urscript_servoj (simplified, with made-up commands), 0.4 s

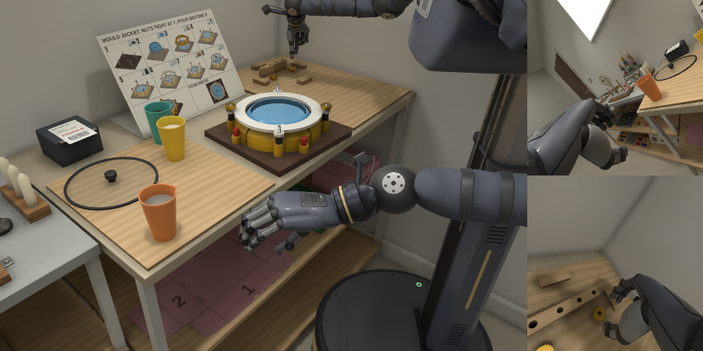R joints 9 54 0 68 18 -78 81, 417 -706 884, 0 1 -100, -5 -100 -1, 41, tips 14 19 124, 24 74 125, 7 75 125, -10 40 66, -21 39 60. L joints -45 31 10 128 -20 -24 53, 374 354 916, 50 7 -87, -86 -11 -50, 44, tips 15 -18 124, 21 -76 125, 4 -77 125, -12 -77 121, -27 -78 109. Torso joints 803. Base. Camera 302 863 1396, 12 -82 -56, -99 -14 -1
right: servoj([0.1501, 0.9467, 0.0024, 1.1876, 0.3070, -1.3564, 1.4088])
right: rq_move(147)
right: set_thumb([0.014, 0.019, 0.124])
right: set_index([0.024, 0.074, 0.125])
right: set_middle([0.007, 0.075, 0.125])
right: set_ring([-0.010, 0.040, 0.066])
right: set_little([-0.021, 0.039, 0.060])
left: servoj([-0.7862, 0.5381, 0.1675, 2.2312, -0.3429, -0.4202, 0.9330])
left: rq_move(139)
left: set_thumb([0.015, -0.018, 0.124])
left: set_index([0.021, -0.076, 0.125])
left: set_middle([0.004, -0.077, 0.125])
left: set_ring([-0.012, -0.077, 0.121])
left: set_little([-0.027, -0.078, 0.109])
set_torso([0.803])
set_base([0.000, 0.000, 0.0000])

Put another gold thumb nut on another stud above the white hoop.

right: servoj([0.1542, 0.9431, -0.0018, 1.1745, 0.2995, -1.3441, 1.4106])
right: set_index([0.024, 0.075, 0.125])
left: set_little([-0.027, -0.079, 0.109])
set_base([0.000, 0.000, 0.0003])
